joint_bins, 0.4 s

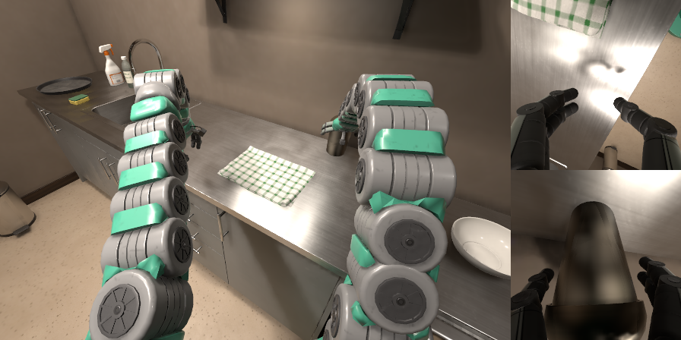R joints 35 12 -2 20 9 6 -97, 741 -653 100, 61 -38 -70, 53 85 0, 122, tips 0 -70 146, 12 69 147, -12 69 146. L joints -48 21 18 0 -14 33 -29, 796 -32 103, 23 -8 -97, -76 61 -23, 50, tips 0 34 146, 12 -33 147, -12 -33 147. Camera 31 -28 593, 74 -25 -63, -32 -95 0

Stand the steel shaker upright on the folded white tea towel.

128 128 128 128 128 128 128 226 128 132 128 128 124 128 128 123 127 128 128 128 128 128 128 128 101 128 128 128 128 128 128 128 128 128
